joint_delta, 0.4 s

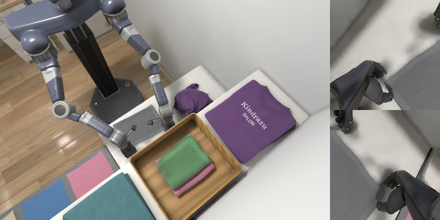R joints 11 68 -82 36 67 -65 17, 621 -125 41, -42 -7 -91, 89 15 -43, 53, tips 15 13 125, 21 81 126, 4 81 126, -13 81 122, -27 83 109. L joints 3 68 -70 19 63 -64 7, 648 128 41, -42 6 -90, -89 15 43, 54, tips 15 -12 124, 21 -81 126, 4 -81 125, -13 -82 121, -28 -84 110. Torso joints 600. Base. Camera 960 -88 1286, -30 21 -93, 58 81 0

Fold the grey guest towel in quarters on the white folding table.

R495502503491502501495509t500495500i500504500m500504500r500504500l500504500 L494504503488502501494508t500504500i500496500m500496500r500496500l500497500 B500500500
